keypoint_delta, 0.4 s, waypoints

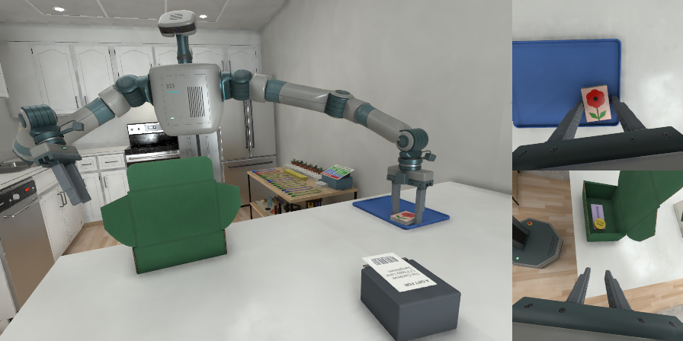R -519 216 722, 39 91 -16, 6 -20 -98, 35. L 485 377 834, 0 100 0, 44 0 -90, 69. Base. Camera 1325, -1 22 98, 100 6 0

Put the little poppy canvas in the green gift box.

R500500500 L500499501482501534516501464 B500500500
